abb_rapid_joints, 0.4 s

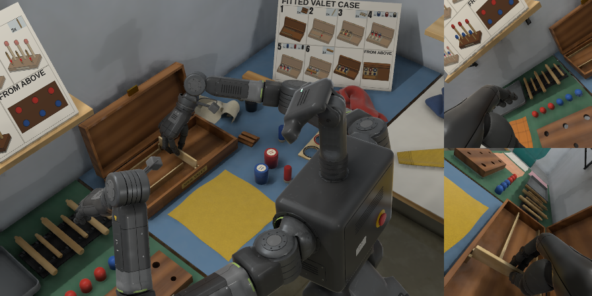R joints 80 25 -66 58 99 -72 -54, 614 -105 65, 1 4 -100, 19 98 4, 1, tips 15 38 124, 24 53 126, 5 54 125, -10 43 56, -22 42 51. L joints 86 71 -23 112 85 -115 32, 380 388 357, 0 0 -100, -100 0 0, 96, tips 15 12 123, 21 -106 124, 4 -106 125, -13 -107 122, -28 -104 102. Torso joints 230. Base. Camera -424 986 1496, 45 -57 -69, -81 -58 -5
T_ROB_R: MoveAbsJ [79.7,25.4,-65.7,58.5,99.2,-71.8,-53.7], vmax, fine, tool0;
T_ROB_R: g_MoveTo 0.5;
T_ROB_R: Set_thumb [15.0,37.9,124.0];
T_ROB_R: Set_index [23.9,52.7,125.7];
T_ROB_R: Set_middle [5.4,54.2,125.1];
T_ROB_R: Set_ring [-10.0,42.9,56.2];
T_ROB_R: Set_little [-22.0,42.1,50.9];
T_ROB_L: MoveAbsJ [86.1,70.7,-23.2,112.3,84.6,-115.2,32.0], vmax, fine, tool0;
T_ROB_L: g_MoveTo 96.0;
T_ROB_L: Set_thumb [15.0,12.0,123.1];
T_ROB_L: Set_index [21.1,-105.7,124.2];
T_ROB_L: Set_middle [4.0,-106.2,125.3];
T_ROB_L: Set_ring [-12.6,-106.9,121.5];
T_ROB_L: Set_little [-28.2,-104.4,102.2];
Set_torso [230.5];
Set_base [0.0,0.0,0.0];

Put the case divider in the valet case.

T_ROB_R: MoveAbsJ [78.4,25.2,-65.6,57.9,98.9,-70.9,-54.7], vmax, fine, tool0;
T_ROB_R: Set_thumb [18.5,58.8,115.3];
T_ROB_R: Set_index [20.5,39.8,120.0];
T_ROB_R: Set_middle [5.2,44.5,120.4];
T_ROB_R: Set_ring [-10.4,42.4,56.1];
T_ROB_R: Set_little [-21.6,42.1,50.8];
Set_base [0.0,0.1,0.0];
